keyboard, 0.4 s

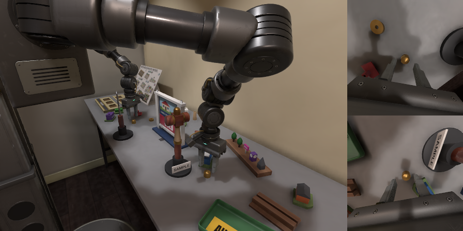R 116 438 548, 1 100 0, -72 0 70, 46. L -267 438 1047, 0 100 0, -56 0 -83, 46. Camera 489, -1 39 92, 100 3 0

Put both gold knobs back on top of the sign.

R> f12 w3 L> d1 f19 s1
